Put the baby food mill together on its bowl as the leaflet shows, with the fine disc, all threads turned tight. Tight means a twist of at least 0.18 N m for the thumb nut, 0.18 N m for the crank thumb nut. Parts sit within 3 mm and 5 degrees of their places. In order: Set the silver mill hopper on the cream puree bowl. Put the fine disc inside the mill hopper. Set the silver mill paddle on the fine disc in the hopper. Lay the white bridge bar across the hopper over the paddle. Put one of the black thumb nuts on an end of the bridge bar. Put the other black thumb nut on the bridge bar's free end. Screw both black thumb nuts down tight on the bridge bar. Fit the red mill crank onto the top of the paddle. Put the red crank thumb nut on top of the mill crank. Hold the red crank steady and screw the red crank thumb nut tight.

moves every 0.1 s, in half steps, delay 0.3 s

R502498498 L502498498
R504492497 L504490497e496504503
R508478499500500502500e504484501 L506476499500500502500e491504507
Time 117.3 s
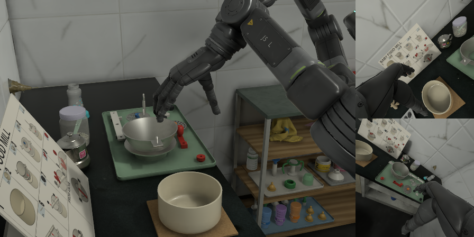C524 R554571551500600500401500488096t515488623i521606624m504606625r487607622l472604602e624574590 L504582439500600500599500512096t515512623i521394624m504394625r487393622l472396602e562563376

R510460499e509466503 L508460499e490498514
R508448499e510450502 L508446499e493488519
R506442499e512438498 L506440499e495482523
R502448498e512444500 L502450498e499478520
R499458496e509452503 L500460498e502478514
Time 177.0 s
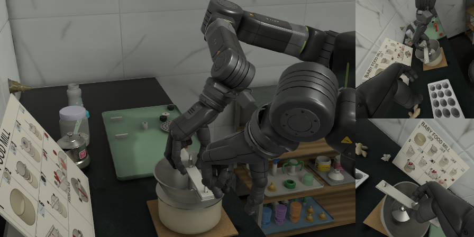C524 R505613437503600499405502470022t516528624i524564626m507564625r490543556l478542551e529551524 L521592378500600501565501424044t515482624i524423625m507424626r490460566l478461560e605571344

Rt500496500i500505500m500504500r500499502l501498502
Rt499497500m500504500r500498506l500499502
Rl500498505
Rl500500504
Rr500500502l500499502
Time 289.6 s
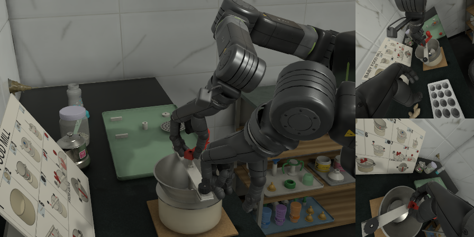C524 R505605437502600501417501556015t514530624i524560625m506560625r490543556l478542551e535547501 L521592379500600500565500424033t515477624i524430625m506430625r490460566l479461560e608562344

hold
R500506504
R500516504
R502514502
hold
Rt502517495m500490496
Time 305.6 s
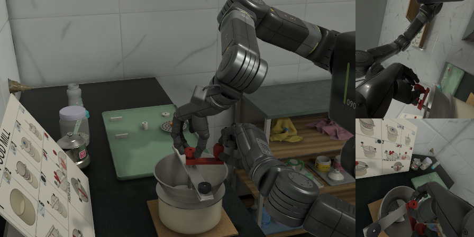C524 R505604437499600499432500573018t515530624i524563625m506563625r490543556l478542550e538545496 L524602435439544566478571433015t515468624i523439625m506438625r490460566l479461560e611615353

R502494504500516500500 Lr500500497l501499498
Lt500499500l500499498
R500498502500500500500 Lr500499498
Ll500499499
Rt503512497i499492498m499494498
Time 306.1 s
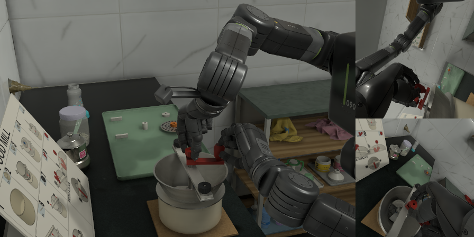C524 R506604437500600500466500594018t515530624i524563625m506563625r490543556l478542550e540550487 L524602435439544566478571433010t515465623i523441624m506440625r490460562l479461557e611615353

Rt502509498i499494499m500496499
R502498504500502500500t501503499i500498499m500498499
R502498504500504500500t500499500i500501500m500501500
Rt500499500i500502500m500502500
R502498502500498500500t500499500i500502500m500502500
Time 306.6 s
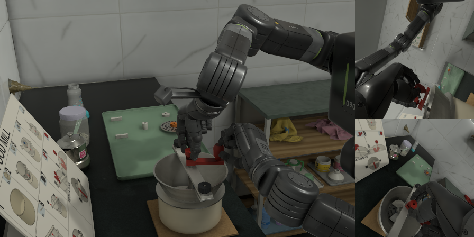C524 R505604437500600500466500594018t515530624i524563625m506563625r490543556l478542550e541550487 L524602435439544566478571433009t516465623i523441624m506441625r490459561l479459555e611615353

R504498504500474500500t500498500i500503500m500503500e488500522 Lt499503501i500498501m500498501r500501505l500501505
R502498504500444500500t500495500i500505500m500505500r500499501l500499501e474502546
R500498504498416500500m500505500r500499502l501497503 Ll500501503
R500498502498398500500i500503500r500498506l500499504e467492578 Lm500499500
R502496502500392500500r500499504l500499503
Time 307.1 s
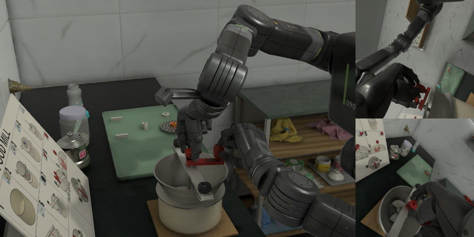C524 R506604437500600501461500592023t514527624i524566625m506566625r490543556l478542550e540550488 L524602435439544566478571433010t515465623i523440625m506441625r490459562l479460556e611615353

R504498502500388500500r500499506l501500505
R502498502500388500500r500499505
R502498504500388500500l501500504
R502498504498388498500l500500502
R502498504498390498500
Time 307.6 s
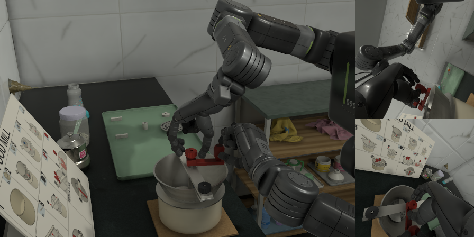C524 R506604437500600500407500536032t514523624i524571625m506571625r490541561l478540555e532549510 L524602435439544566478571433014t515468624i523439625m506439625r490460565l479461559e611614353

R500498502498396500500t501499500r500500501e492536568
R500498502498404500500
R500498502498408498500
R500498502498410498500
R500500502500410498500e494538490
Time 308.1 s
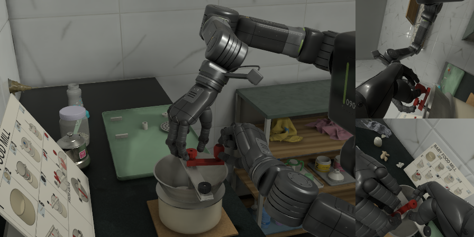C524 R506604438500600501421500439033t514523624i524571625m506571625r490540566l479539559e528556533 L524602435439544566478571433014t515468624i523439625m506439625r490460565l479461559e611615353

R500498502500410500500
R500496500500410500500e496528454
R502502502500404500500
R502498500500394500500
R502500500500402500500
